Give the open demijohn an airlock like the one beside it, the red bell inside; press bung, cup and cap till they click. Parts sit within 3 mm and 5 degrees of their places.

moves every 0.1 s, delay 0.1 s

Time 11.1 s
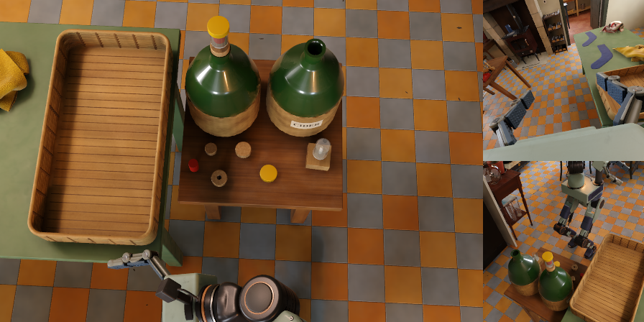C573 R452732260412547496496500600138e558670192

hold
R501501501
R502504506501501499500
R506511515501502497500
R511518524502504496500
R516525534503505494500
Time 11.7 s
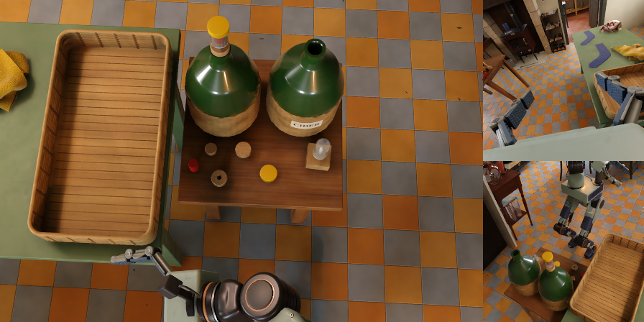C573 R454735265413550499498499600138e556669195

R523532541504506492500
R530540547504507490500
R530547542502508489500
R525554533499508487500
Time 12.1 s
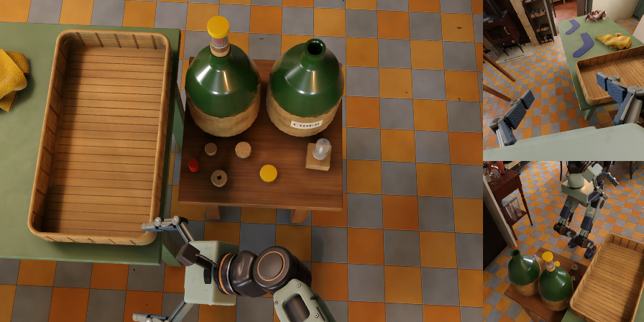C573 R465751283420560510507494600138e551669206

R524562529496509485500
R525563526495509486500e491505540
R529566524495508486500e497508546
R533567523496508487500e504512549
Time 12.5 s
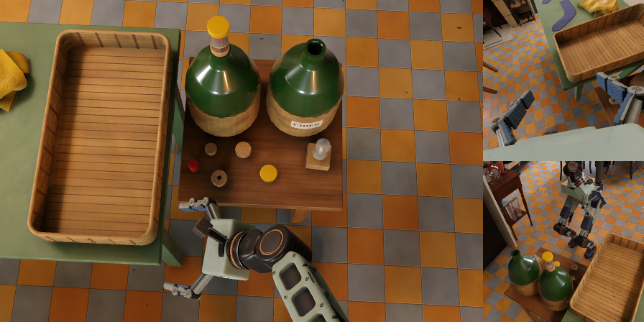C573 R475777295435575514518497598138e546671224

R532565519496508489500e508516550
R530559515496507491500e514518547
R527554513497507493500e520521546
R524548512498507496500e526524543
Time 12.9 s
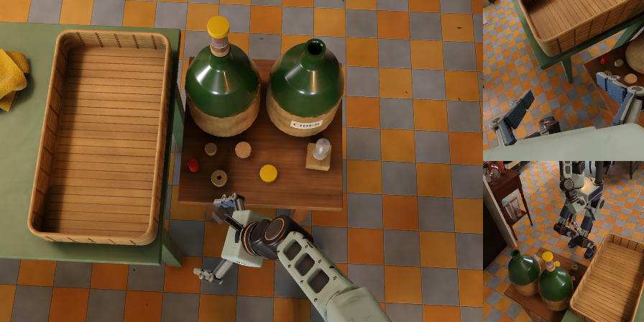C573 R489805304449585515528500596138e553679246

R521544511499507498500e533528541
R516536512500507500500e538530535
R511528514501508502500e541532529
R508520517502509505500
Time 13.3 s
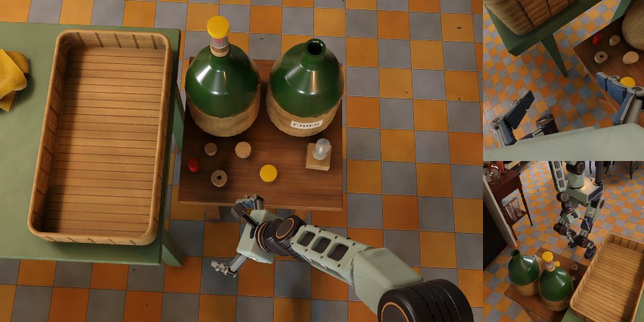C573 R498825310452585520540501592138e569693262

R506513520504509507500
R506506523505510507500
R506499526506511508500
R507493527507511509500e545535501
